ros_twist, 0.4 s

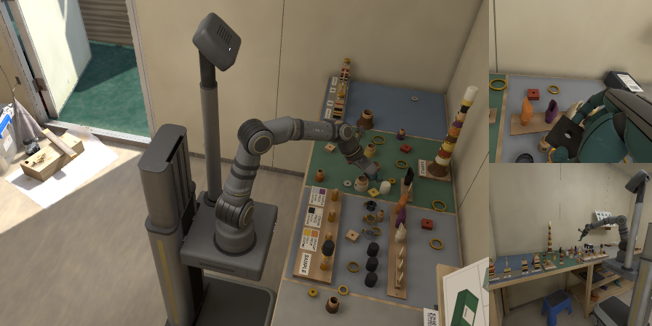R 476 269 192, 23 34 -91, 77 -64 -4, 20, tips 14 17 91, 14 61 91, 6 37 53. Base. Camera 318 -891 1318, -18 69 -70, 97 25 1

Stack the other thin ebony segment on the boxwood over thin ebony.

twist: {linear: {x: -0.071, y: 0.055, z: -0.054}, angular: {x: 0.01, y: 0.00, z: -0.50}}
gripper: {position: 0.004}
thumb: {thumb_x: 0.000, thumb_y: 0.000, thumb_z: 0.000}
index: {index_x: 0.000, index_y: 0.000, index_z: 0.000}
middle: {middle_x: 0.000, middle_y: 0.000, middle_z: 0.000}
cmd_vel: {linear: {x: 0.000, y: 0.000}, angular: {z: 0.000}}
